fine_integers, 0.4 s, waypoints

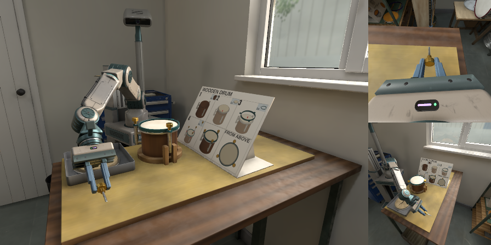R 660 -561 934, 73 -22 -64, -24 -97 6, 24. Base. Camera 1157 -790 1252, -64 72 -27, 75 66 0
66034,-56147,93446,26972,-2873,12380,2436,0,0,0

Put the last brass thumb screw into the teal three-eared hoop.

63248,-48671,99492,25436,5215,9852,1233,-2,1,2
